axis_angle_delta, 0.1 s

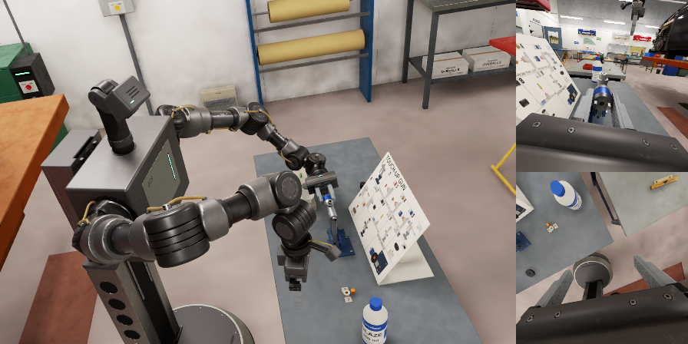R 553 -258 1075, 0 0 -100, 0 -100 0, 110. L 583 267 879, 27 -96 0, -95 -27 -14, 31. Base. Camera 681 -961 1967, -21 77 -61, 98 17 -12

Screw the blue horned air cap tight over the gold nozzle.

right position: 0.0 0.0 0.0
left position: 0.0 0.0 0.0; rotation: 0.27 -0.96 0.00 17.7; gripper: 2.5
base: 0.0 0.0 0.0
